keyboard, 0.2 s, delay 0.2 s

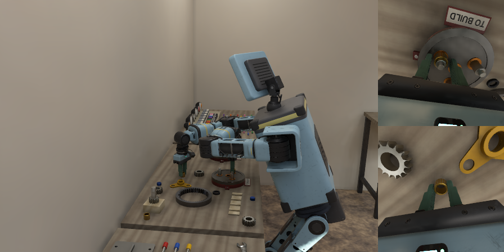R -43 811 1990, 0 100 0, -56 0 -83, 27. L 237 774 1951, 1 100 0, -17 0 -99, 40. Base. Camera 831, 0 26 97, 100 1 0

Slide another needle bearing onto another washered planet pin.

R> x27 L> a1 r16 q1
